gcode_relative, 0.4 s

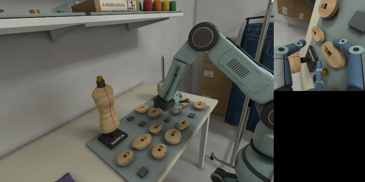R 423 -55 75, 23 -84 -49, 6 51 -86, 78, tips 0 -47 147, 41 24 146, -41 23 146. Base. Camera -63 650 569, 72 -55 -41, -64 -76 -10

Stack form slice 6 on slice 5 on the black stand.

G91 G1 X0.1 Y0.0 Z-19.9 A0.0 B0.0 C0.0 S75.8
M100 (thumb) 0.0 2.7 0.0
M100 (index) -2.1 -1.1 0.0
M100 (middle) 3.0 -1.6 0.0
